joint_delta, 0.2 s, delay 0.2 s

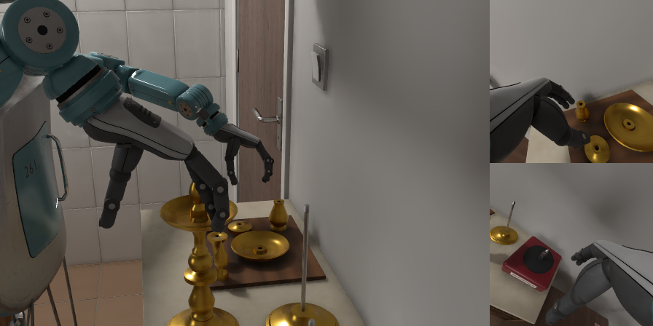R joints 28 88 13 121 87 -90 31, 390 -412 370, 0 0 -100, 100 0 0, 96, tips 15 -12 123, 21 106 124, 4 106 125. L joints 54 69 -63 109 -126 40 -109, 522 279 133, 11 -48 -87, -98 -22 0, 61, tips 15 -9 125, 21 -85 126, 4 -85 125. Torso joints 352. Base. Camera 454 -987 648, 4 93 -35, 100 -4 0

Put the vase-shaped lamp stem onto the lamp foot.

R500507497502503505503500 L499503500499504496497501t500500500i500500500m500500500 B500503501
